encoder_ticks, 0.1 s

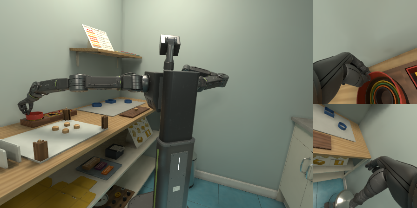R joints 141 84 -119 137 79 -78 54, 406 -286 226, 0 0 -100, 100 0 0, 81, tips 13 -10 103, 18 89 104, 3 90 105, -11 90 102, -24 88 86. L joints 76 88 -92 46 81 -42 34, 355 826 71, 5 4 -100, -40 -91 -6, 0, tips 12 -35 103, 19 -42 105, 5 -42 105, -8 -35 47, -18 -35 43. Torso joints 724. Base. Camera -896 494 406, 89 -40 -22, -40 -92 6
3649,3005,691,3611,2951,1156,2662,81,13,-10,103,18,89,104,3,90,105,-11,90,102,-24,88,86,2914,3054,1005,2571,2965,1571,2430,0,12,-35,103,19,-42,105,5,-42,105,-8,-35,47,-18,-35,43,724,0,0,2048

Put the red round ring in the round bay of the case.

3649,3006,691,3611,2951,1155,2662,81,13,-10,103,18,89,104,3,90,105,-11,90,102,-24,88,86,2916,3060,1006,2586,2954,1568,2443,0,17,-64,86,15,-25,96,4,-27,95,-9,-35,47,-18,-35,43,724,0,0,2048
